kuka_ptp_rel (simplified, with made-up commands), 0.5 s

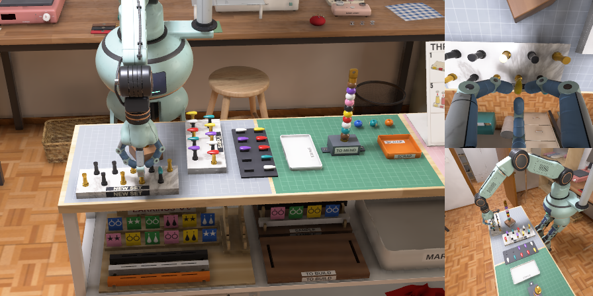R joints -1 52 69 -1 53 -60, 612 7 62, -1 -1 -100, 48 88 -1, 23, tips 0 -20 132, 17 9 132, -17 10 132. Torso joints 287. Base. Camera 1926 93 965, -84 8 -54, 8 100 1

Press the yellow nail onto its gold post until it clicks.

PTP_REL {A1 0.02, A2 0.26, A3 -0.66, A4 0.05, A5 0.43, A6 4.86}
GRIP(7.8)
SET_thumb({thumb_x 0.0, thumb_y 7.8, thumb_z 0.0})
SET_index({index_x -7.5, index_y -3.8, index_z 0.1})
SET_middle({middle_x 7.5, middle_y -4.0, middle_z -0.1})
